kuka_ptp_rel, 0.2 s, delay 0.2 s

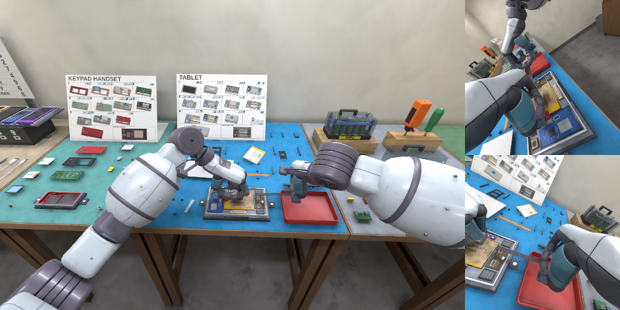R joints 90 53 -70 119 39 -78 74, 709 -176 44, 1 8 -100, 99 -14 0, 0, tips 24 46 133, 27 67 136, 9 55 84. L joints 70 23 -34 94 73 -88 -47, 712 20 14, 0 -7 -100, 0 100 -7, 0, tips 24 -49 131, 28 -64 133, 9 -56 79. Torso joints 393. Base. Camera 233 3 556, 80 3 -60, 4 -100 0

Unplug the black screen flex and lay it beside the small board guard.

R: PTP_REL {A1 1.39, A2 -1.74, A3 0.33, A4 -6.73, A5 2.11, A6 3.29, A7 -4.07}
L: PTP_REL {A1 0.10, A2 0.00, A3 0.02, A4 0.05, A5 0.02, A6 -0.06, A7 0.07}
L: GRIP(0.5)
SET_torso({t1 -0.9})
